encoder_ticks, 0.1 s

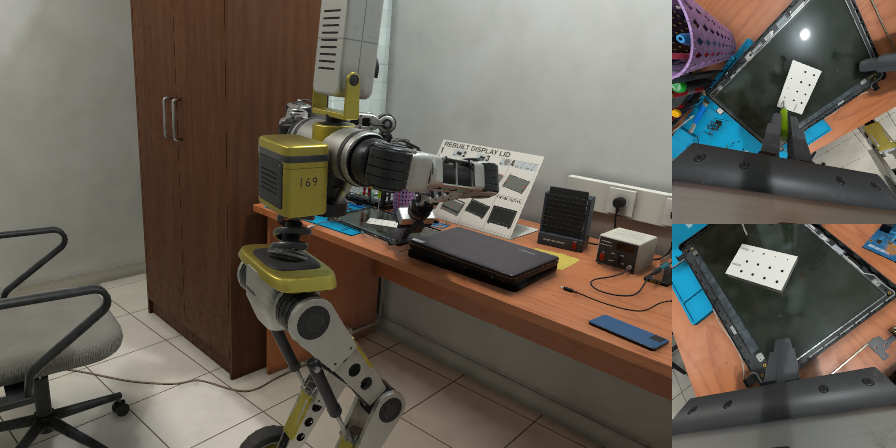R joints 81 -2 -110 77 -98 29 6, 427 200 772, 12 62 -77, 98 -21 -1, 0. L joints 102 67 -103 96 -87 88 168, 444 376 895, -1 2 -100, -65 -76 -1, 10. Torso joints 340. Base. Camera -632 -1185 1320, 48 83 -29, 87 -49 4
2968,2022,793,2921,928,2382,2122,0,3203,2810,877,3135,1062,3053,3957,10,340,0,0,2048

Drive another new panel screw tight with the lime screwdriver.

2964,2021,792,2918,928,2380,2120,0,3203,2809,877,3134,1062,3053,3957,0,340,0,0,2048
